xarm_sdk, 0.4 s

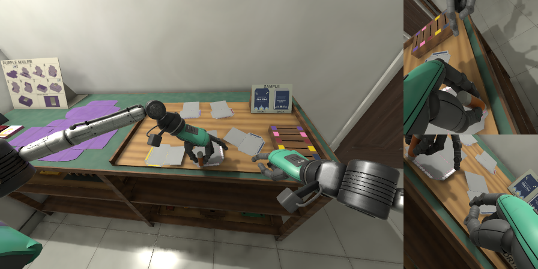R 458 -62 816, 14 10 -99, 82 54 17, 0, tips 33 78 95, 29 110 122, 5 40 64, -10 38 59, -22 37 55. L 475 152 809, -5 -5 -100, -29 96 -3, 12, tips 15 -32 124, 21 -59 126, 4 -58 125, -16 -136 106, -15 -27 76. Base. Head 18 29. Camera 190 28 1204, 69 27 -67, 30 -95 -7
right.set_servo_cartesian([458.3, -62.1, 816.2, 170.2, -0.8, 123.4])
right.set_gripper_position(0)
right.move_thumb(32.6, 77.8, 94.6)
right.move_index(28.8, 109.6, 121.7)
right.move_middle(5.2, 40.1, 64.0)
right.move_ring(-9.6, 37.9, 58.8)
right.move_little(-21.7, 37.2, 54.8)
left.set_servo_cartesian([474.6, 151.9, 809.1, -178.1, -3.4, -163.4])
left.set_gripper_position(103)
left.move_thumb(15.5, -31.6, 123.8)
left.move_index(21.4, -59.0, 126.5)
left.move_middle(4.3, -57.5, 124.9)
left.move_ring(-16.0, -135.8, 106.0)
left.move_little(-15.4, -27.1, 75.9)
base.move(0.0, 0.0, 0.0)
head.move(18.1, 29.3)

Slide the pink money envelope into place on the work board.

right.set_servo_cartesian([458.8, -62.0, 815.9, 170.2, -0.8, 123.4])
right.move_thumb(32.5, 77.7, 94.7)
right.move_index(28.7, 109.3, 121.7)
right.move_middle(5.2, 39.7, 64.0)
right.move_ring(-9.7, 38.0, 58.7)
right.move_little(-22.1, 36.8, 55.5)
left.set_servo_cartesian([471.7, 160.0, 825.6, -180.4, -3.7, -165.5])
left.set_gripper_position(0)
left.move_thumb(16.9, -43.8, 120.5)
left.move_index(20.6, -50.7, 123.9)
left.move_middle(4.1, -52.9, 123.3)
left.move_ring(-16.0, -135.5, 106.4)
left.move_little(-15.3, -27.1, 75.8)
base.move(0.0, 0.2, 0.0)
